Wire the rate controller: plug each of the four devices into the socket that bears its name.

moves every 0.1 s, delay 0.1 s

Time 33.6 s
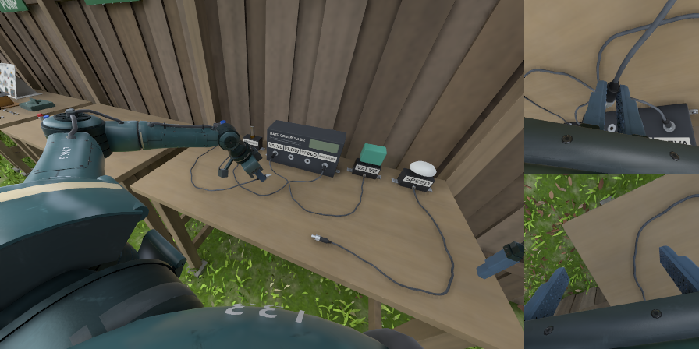C539 R620595279500600500418500557110e625552205 L501607376544587522455500589013e410542331 E535539

L532500527499473500500
L532502530499474500500
L533504533500474500500
L530509537500475500500e553502516
L526512539500478500500
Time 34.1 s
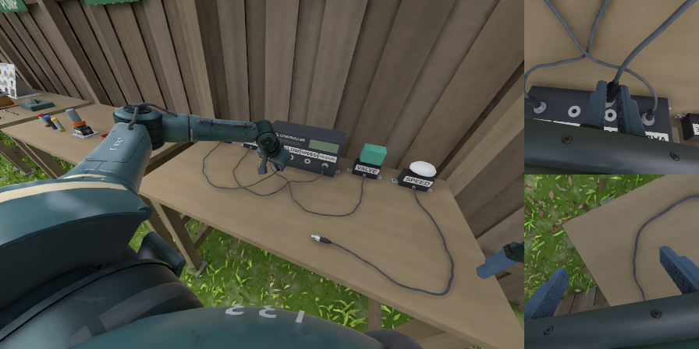C540 R620595279500600500418500557110e625552205 L518609392528588539419500558013e433542342 E535539

L518511532500486499500
L511510521
L504506512500499500500
L502503506
hold
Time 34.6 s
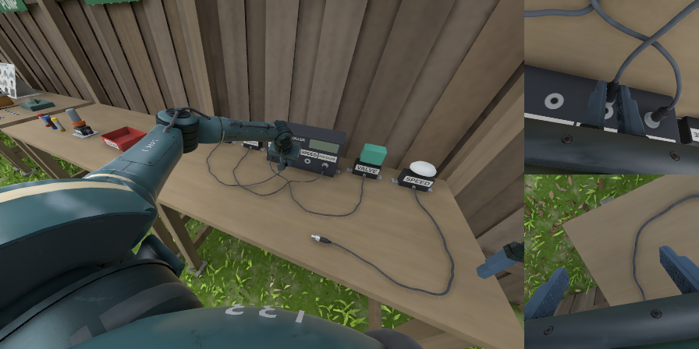C540 R620595279500600500418500557110e625552205 L526613405521588543410500544013e452546345 E535539

hold
hold
L501499503
L502499506500499500500
L503500508
L503500508
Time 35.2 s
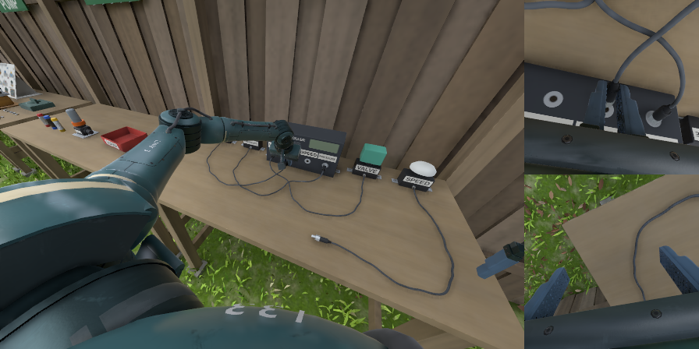C540 R620595279500600500418500557110e625552205 L526613407520588543410500543013e453546345 E535539

L503499506
L502500505
L502500505
L503500506501500499500
L504500508
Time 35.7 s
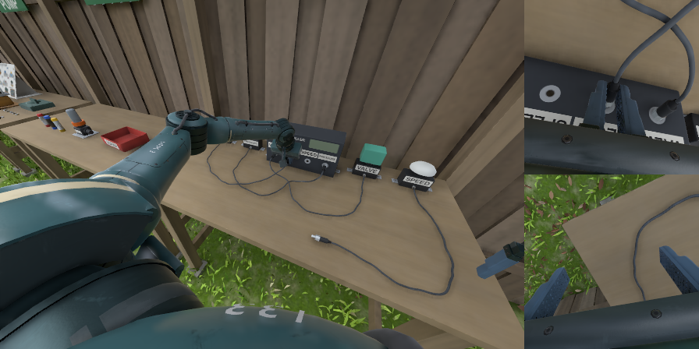C539 R620595279500600500418500557110e625552205 L528613410520588543410500543013e457547345 E535539

L505500511502500499500
L506499512
L506499512503500499500
L505499510503500498500
L504499509
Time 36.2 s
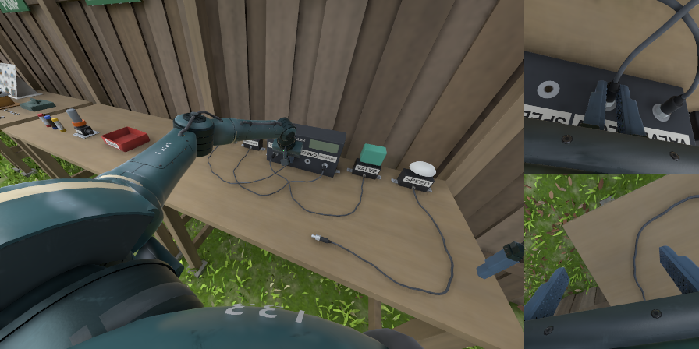C539 R620595279500600500418500557110e626552205 L529613413520588544410499543013e460548346 E535539

L502500506502500498500
L501500502500500499500
L500500500500500500500
L500500498
L500500498500500500500
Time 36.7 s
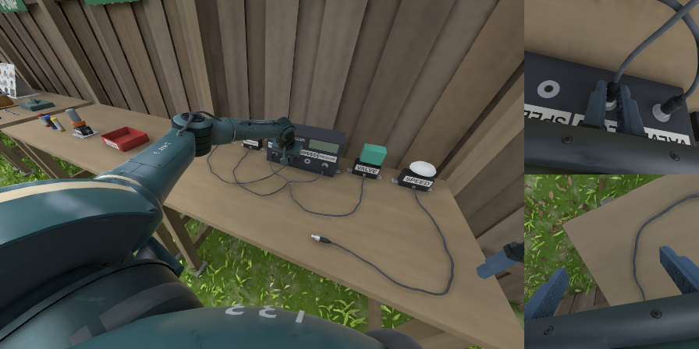C540 R620595279500600500418500557110e625552205 L529613412520588543410500543013e459548345 E535539

hold
hold
L500500498499500500511
hold
L499500499500500500500
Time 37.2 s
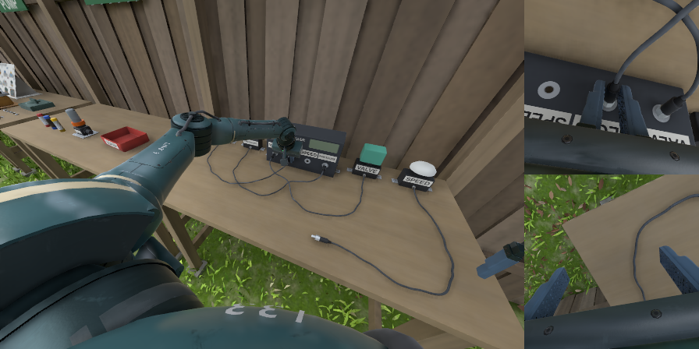C540 R620595279500600500418500557110e625552205 L529613412520588543410500543022e459548345 E535539

hold
L499497499e498493500
L498491495e495490501
L496482488500498500500
L495475480500494500500
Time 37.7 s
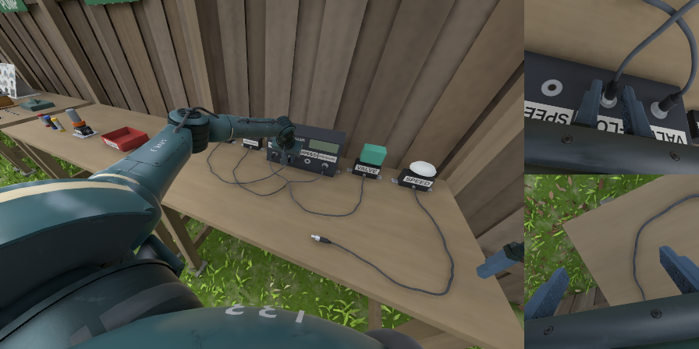C540 R620595279500600500418500557110e625552205 L528611410520588543409500542024e458546345 E535539

L498475469500487500516
L504481456500480500500
L510489449500475500500
L513496449500473500500
L513500452499473500500e529496499
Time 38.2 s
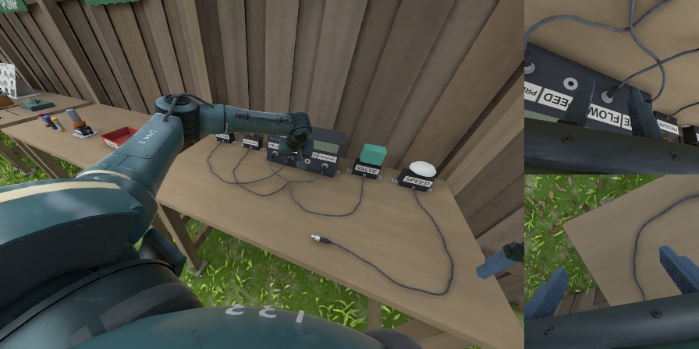C539 R620595279500600500418500557110e625552205 L530601387503587549400500506040e457538345 E535539

L512501454499473500500e532496498
L511501455499473501500e535499496
L511502455500473501500e537501494
L511503456500473500500
L512503455500472500500
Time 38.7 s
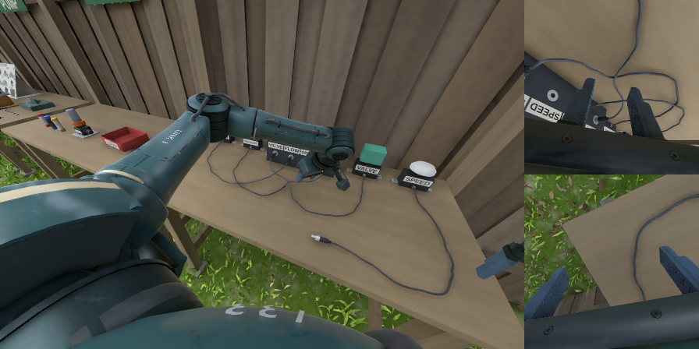C540 R620595279500600500418500557110e625552205 L536601365481587546408500462040e471537343 E535539

L512507454499472500500
L512509453500473500500e535508487
Re500501500 L513511452500473500500e535503485
Re500501500 L514514450500473500500e536500482
L512513457500478501500e529499483
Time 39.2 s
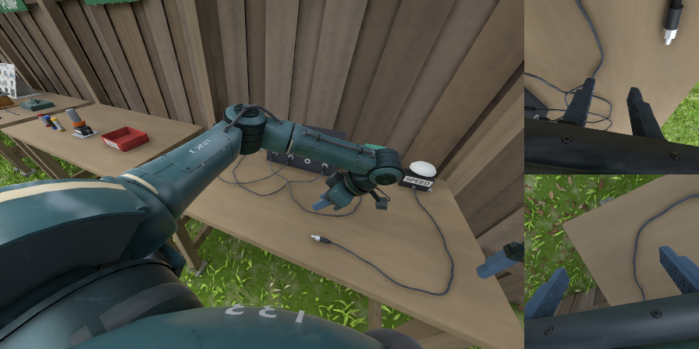C540 R620595279500600500418500557110e625552205 L542605340461587531438500422040e490541337 E535539

Re500500500 L508509473500487500500e518497489
L504506484499493500500e510496493
L503505488499494500500e506497495
L505506484499496500500e513488490
L505507481499498501500e524463477
